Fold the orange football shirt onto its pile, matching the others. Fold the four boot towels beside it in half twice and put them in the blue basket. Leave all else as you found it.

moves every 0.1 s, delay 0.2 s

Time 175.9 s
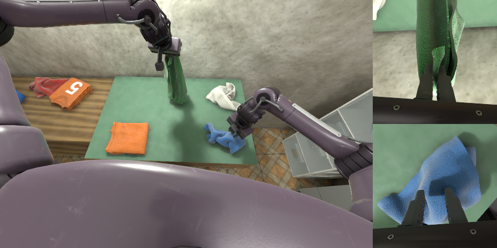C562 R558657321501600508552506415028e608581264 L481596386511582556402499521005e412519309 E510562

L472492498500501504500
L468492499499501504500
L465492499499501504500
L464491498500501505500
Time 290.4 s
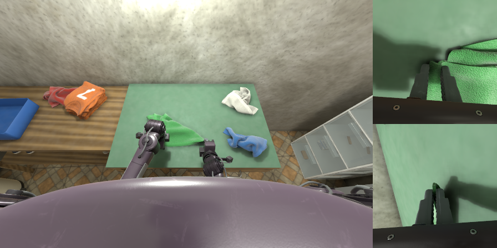C560 R526672325499557582501582443004e595607248 L467677321500600507499493600012e439619231 E500560

L500503501
L500502501499500500495
L500502501
L500502500500500500500
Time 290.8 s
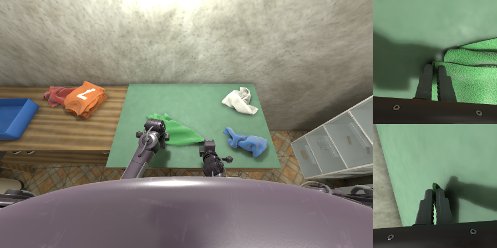C560 R526672325499557582501582443004e595607248 L467677322500600507499493600004e440619233 E500560

hold
hold
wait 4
R500493501497500500500 L500500501504500500500
R500487503494500500500 L500497502507500500500
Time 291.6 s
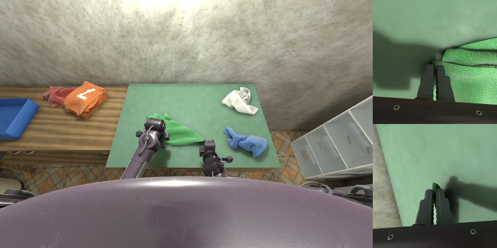C560 R526672325499557582501582443004e595607248 L467677322500600507499493600004e440619233 E500560

R500484504493500500500 L499494502509500500500
R500482504493500500500 L499491502510500500500
R500480505492500500500 L499489503511500500500
R500479505491500500500 L499487504512500500500
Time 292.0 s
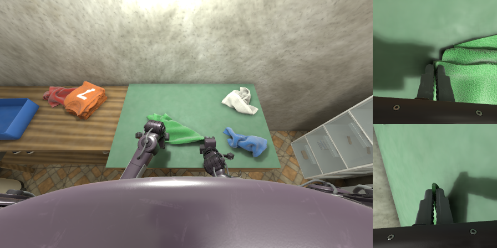C560 R526666326499564577501577436004e598604249 L467675323500599517499483599004e435618228 E500560

R500478505491500500500 L499485504513500500500
R500476506491500499500 L499483505514500500500
R500474508 L499481505514500500500
R500473509 L498479506515500500500
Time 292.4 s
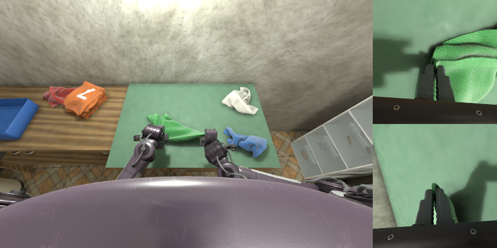C560 R526657329499573568501568427004e601602251 L467669325500594535499465594004e425616225 E500560

R501471510502501500500 L498477507516499501500
R501470512505501500500 L498475507515499501500e469489513
R500469514506500500500 L498474507514500500500
R501468515506500500500 L498472508513500500500
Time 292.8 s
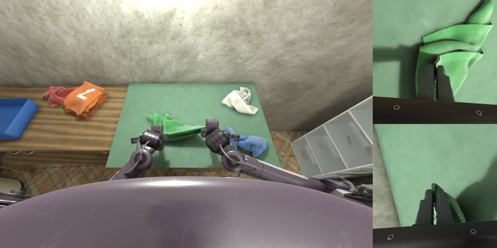C560 R526645334499574568501568426004e603600254 L467659328499584555499445584004e411612229 E500560

R501468514506501500500 L497469511511499501500
R501468515507501500500 L497465514509499501500
R501467515507500500500 L498462517508500501500
R501466515507500500500 L498459519507500501500
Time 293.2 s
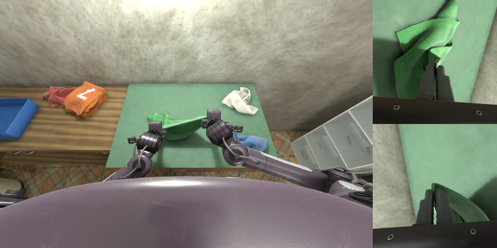C560 R526631340499567574501574433004e604597260 L467646332500573569499431573004e405609234 E500560

R501466513507501500500 L498457520507499501500
R501466512507501500500 L499456521508499500500
R501467512505500500500 L499457520508500500500
R500468510504500500500 L499457517508500500500
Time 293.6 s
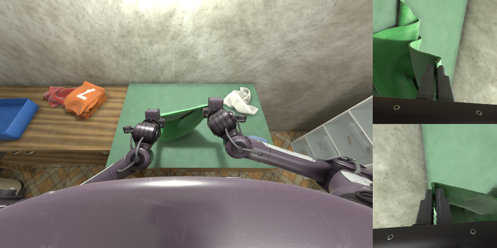C560 R526615347499559581501581441004e605592267 L466626342499564577499423564004e404608245 E500560

R500468508504500500500 L499459513507500501500e500493531
R500468508504500500500 L500461511505500500500
R500470507503501500500 L500462510504500500500
R500470507503500500500 L500463509504499500500
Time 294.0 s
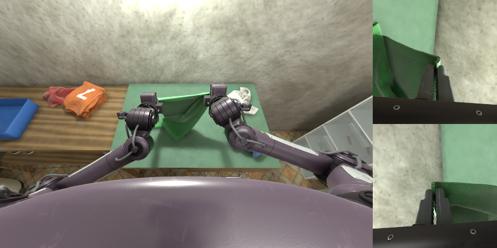C560 R526603351499556583501583444004e602594268 L466610348499557582499418557004e404605257 E500560

R500471507503500500500 L500465509504499500500
R500473505503500500500 L500466507503500500500
R500473505504500500500 L501467506503500500500
R500475504 L501469505503500500500
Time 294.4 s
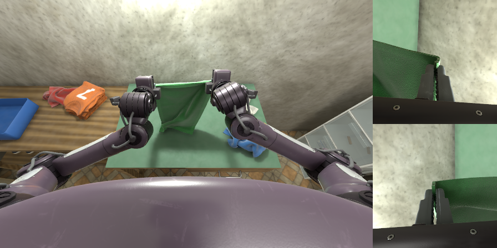C560 R526589354499552586501586448004e598595271 L466593353499552585499415552004e400596270 E500560

R500476504503500500500e492498511 L501472504503500500500e504492515
R499480503 L501474504503500500500
R500481503502501500500 L501476503503500500500
R500484501502501500500 L500479502
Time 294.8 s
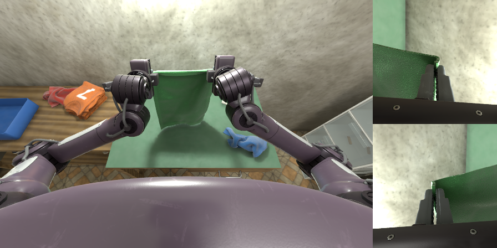C560 R526579357499549587501587451004e595595276 L466581356499549587499413549004e400590277 E500560

R500490500502500500500 L501487500502500500500
R500496499
hold
hold
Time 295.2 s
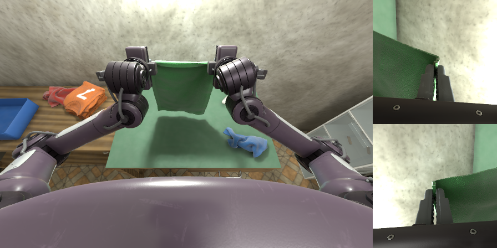C560 R526574358499547588501588453004e594594278 L466575357499547588499412547004e400588279 E500560

hold
hold
hold
hold
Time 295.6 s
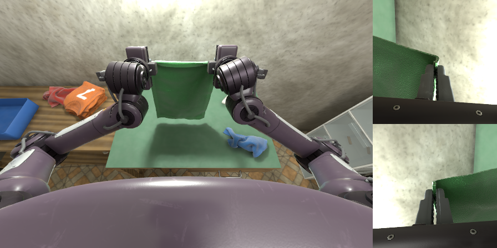C560 R526574358499547588501588453004e594594278 L466575357499547588499412547004e400588279 E500560

hold
hold
hold
hold
